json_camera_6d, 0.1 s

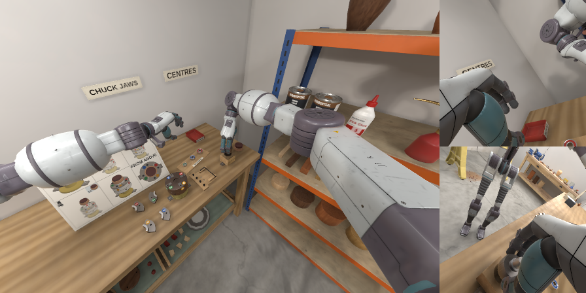R 47 4 820, -2 76 65, -40 59 -70, 41, tips 22 26 153, 34 87 155, 10 88 155. L -218 -81 740, 18 27 95, -26 94 -22, 46, tips 22 -24 153, 34 -91 154, 9 -91 154. Base. Head 2 40. Camera 643, 0 -76 -65
{"right": {"position": [0.047, 0.004, 0.820], "rotation": [0.917, 0.275, -0.289, -0.398, 0.588, -0.704], "gripper": 0.041, "thumb": [0.022, 0.026, 0.153], "index": [0.034, 0.087, 0.155], "middle": [0.010, 0.088, 0.155]}, "left": {"position": [-0.218, -0.081, 0.740], "rotation": [0.950, 0.202, -0.237, -0.256, 0.941, -0.222], "gripper": 0.046, "thumb": [0.022, -0.024, 0.153], "index": [0.034, -0.091, 0.154], "middle": [0.009, -0.091, 0.154]}, "base": [0.000, 0.000, 0.000], "head": [0.027, 0.705]}

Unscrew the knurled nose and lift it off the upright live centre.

{"right": {"position": [0.047, 0.000, 0.818], "rotation": [0.997, -0.042, 0.057, 0.071, 0.642, -0.763], "gripper": 0.026, "thumb": [0.021, 0.055, 0.145], "index": [0.032, 0.070, 0.151], "middle": [0.009, 0.072, 0.149]}, "left": {"position": [-0.218, -0.081, 0.740], "rotation": [0.950, 0.202, -0.239, -0.256, 0.941, -0.222], "gripper": 0.046, "thumb": [0.021, -0.024, 0.153], "index": [0.034, -0.091, 0.154], "middle": [0.010, -0.091, 0.154]}, "base": [0.000, 0.000, 0.001], "head": [0.027, 0.705]}
